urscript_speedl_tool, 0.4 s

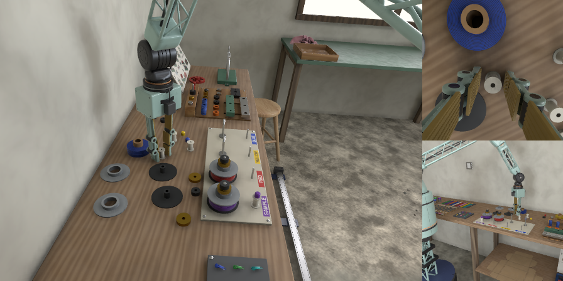R -138 584 810, 0 100 0, 67 0 74, 40. Base. Camera 610, 3 55 84, 100 -6 0

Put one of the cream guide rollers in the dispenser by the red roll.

speedl(in_tool([0.001, 0.000, -0.002, 0.00, 0.00, 0.00]), a=5)
rq_move(232)
set_base([0.000, 0.000, 0.000])
